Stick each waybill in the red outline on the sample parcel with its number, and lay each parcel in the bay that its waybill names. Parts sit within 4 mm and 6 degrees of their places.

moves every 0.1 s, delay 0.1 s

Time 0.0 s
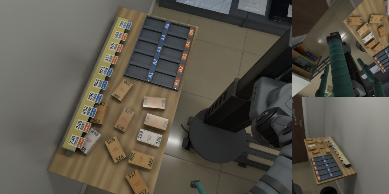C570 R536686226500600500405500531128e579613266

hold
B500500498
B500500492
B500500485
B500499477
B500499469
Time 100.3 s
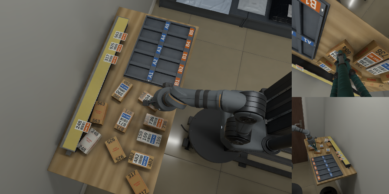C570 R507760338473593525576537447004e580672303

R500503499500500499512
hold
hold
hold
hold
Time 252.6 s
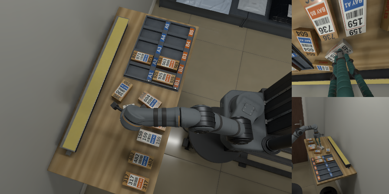C570 R479760317491597524514526404028e545692298

hold
hold
R499500498501500497500
R500497496502500495500
R500495495507500497500
R501494494512500501500
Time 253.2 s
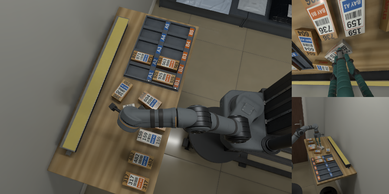C570 R479759316496596529515529406029e541693297

R501494492514499502500
R501495494513500502500
R500498498508500502500
R500499499503500501500
R500499500501500500500
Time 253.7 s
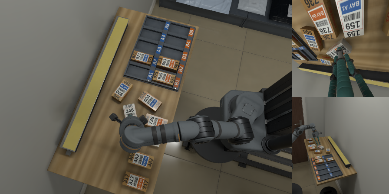C570 R480757314492589545514546412029e543695289

hold
R500501500
hold
hold
hold
R499499508503497501500
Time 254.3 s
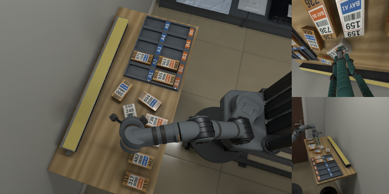C570 R480757314493589545515546412029e543695289

R499499516505494501500
R500504514
R500509507
R499508502
hold
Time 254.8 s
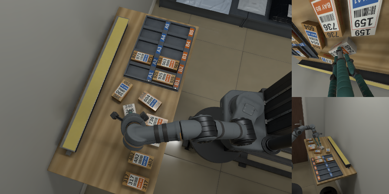C570 R479759319489587549519550415029e546694290

R499497501
R498492505
R495492520
R493497533
R494506527
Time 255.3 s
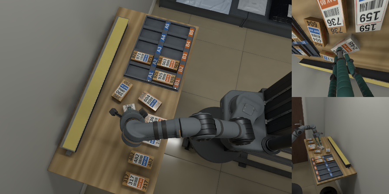C570 R477756326489587549519550415029e544693294

R497511510
R500508499
hold
R500503499500500500500
hold
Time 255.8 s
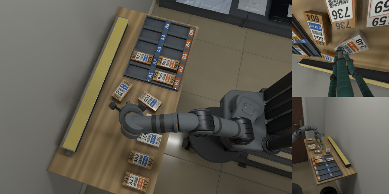C570 R477759329489587549519550415029e544694295

R500501499500500500540
R500491497500500500540
R501482495501500500540
R501486493504501501540
R502498491506502501538
R501503492505501501500
